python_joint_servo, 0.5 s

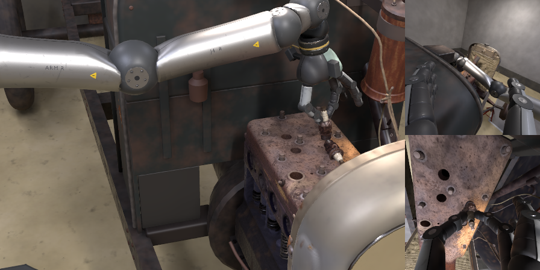R joints 74 3 -1 33 -29 -96 5, 807 -246 124, 20 -8 -98, 92 36 15, 10, tips 0 -18 144, 23 78 145, 0 10 146, -23 77 145. L joints 74 49 -22 138 -61 -6 -141, 465 34 484, 54 -84 -11, -82 -55 16, 126, tips 0 76 145, 23 -74 147, 0 -74 147, -23 -74 147. Torso joints 649. Camera 291 -1276 782, 20 82 -53, 97 -25 -1
right.servo_j([1.284, 0.049, -0.016, 0.576, -0.498, -1.667, 0.088])
right.gripper.move(0.010)
right.move_thumb(0.000, -0.018, 0.144)
right.move_index(0.023, 0.078, 0.145)
right.move_middle(0.000, 0.010, 0.146)
right.move_ring(-0.023, 0.077, 0.145)
left.servo_j([1.296, 0.863, -0.389, 2.404, -1.065, -0.110, -2.456])
left.gripper.move(0.126)
left.move_thumb(0.000, 0.076, 0.145)
left.move_index(0.023, -0.074, 0.147)
left.move_middle(0.000, -0.074, 0.147)
left.move_ring(-0.023, -0.074, 0.147)
torso.move(0.649)

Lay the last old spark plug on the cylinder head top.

right.servo_j([1.272, 0.051, -0.019, 0.580, -0.499, -1.658, 0.088])
right.gripper.move(0.000)
right.move_thumb(0.000, -0.012, 0.142)
right.move_middle(0.000, 0.002, 0.143)
